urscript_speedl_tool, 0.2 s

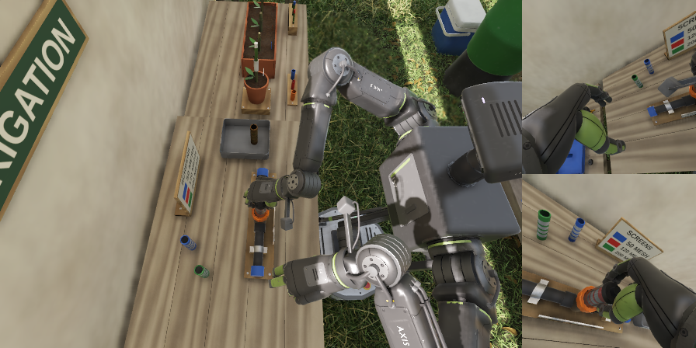R 6 796 281, 0 100 2, -97 0 25, 33, tips 15 21 124, 24 69 125, 6 68 126, -10 43 56, -22 42 51. L 85 620 58, 0 100 0, 98 0 18, 75, tips 15 -2 124, 24 -92 126, 6 -92 126, -10 -40 66, -21 -39 59. Base. Camera 983, 1 90 44, 100 -1 0

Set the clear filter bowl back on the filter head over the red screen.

speedl(in_tool([0.000, 0.000, 0.000, 0.00, 0.00, 0.00]), a=5) # right
rq_move(156) # right
set_thumb([-0.002, -0.048, 0.007]) # right
set_index([0.003, 0.035, 0.005]) # right
set_middle([0.000, 0.034, 0.005]) # right
set_ring([0.000, 0.000, 0.000]) # right
set_little([0.000, 0.000, 0.000]) # right
speedl(in_tool([0.000, 0.000, 0.000, 0.00, 0.00, 0.00]), a=5) # left
rq_move(55) # left
set_thumb([0.000, 0.000, 0.000]) # left
set_index([0.000, 0.000, 0.000]) # left
set_middle([0.000, 0.000, 0.000]) # left
set_ring([0.000, 0.000, 0.000]) # left
set_little([0.000, 0.000, 0.000]) # left
set_base([0.000, 0.000, 0.00])
